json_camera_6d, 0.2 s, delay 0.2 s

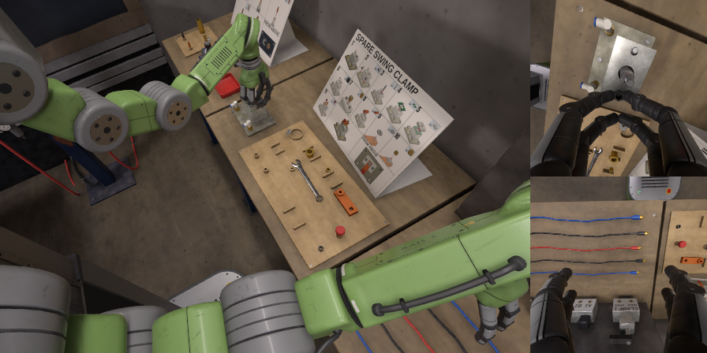R 305 179 493, 13 54 83, -46 -71 53, 126, tips 18 -74 147, 18 74 147, -18 74 147, -18 -74 147. L -21 -254 1028, 13 54 83, 70 -64 30, 9, tips 19 12 146, 18 -13 146, -18 -6 144, -18 7 144. Base. Camera 817, -14 -54 -83
{"right": {"position": [0.305, 0.179, 0.493], "rotation": [-0.878, 0.453, -0.154, -0.460, -0.709, 0.535], "gripper": 0.126, "thumb": [0.018, -0.074, 0.147], "index": [0.018, 0.074, 0.147], "middle": [-0.018, 0.074, 0.147], "ring": [-0.018, -0.074, 0.147]}, "left": {"position": [-0.021, -0.254, 1.028], "rotation": [-0.697, -0.545, 0.466, 0.704, -0.642, 0.304], "gripper": 0.009, "thumb": [0.019, 0.012, 0.146], "index": [0.018, -0.013, 0.146], "middle": [-0.018, -0.006, 0.144], "ring": [-0.018, 0.007, 0.144]}, "base": [0.000, 0.000, 0.000]}

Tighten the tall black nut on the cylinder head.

{"right": {"position": [0.305, 0.179, 0.493], "rotation": [-0.878, 0.453, -0.154, -0.460, -0.709, 0.535], "gripper": 0.126, "thumb": [0.018, -0.074, 0.147], "index": [0.018, 0.074, 0.147], "middle": [-0.018, 0.074, 0.147], "ring": [-0.018, -0.074, 0.147]}, "left": {"position": [-0.037, -0.249, 1.027], "rotation": [0.210, -0.835, 0.508, 0.969, 0.108, -0.224], "gripper": 0.000, "thumb": [0.019, 0.005, 0.143], "index": [0.018, -0.002, 0.142], "middle": [-0.018, 0.001, 0.141], "ring": [-0.018, 0.000, 0.141]}, "base": [0.000, 0.000, 0.000]}
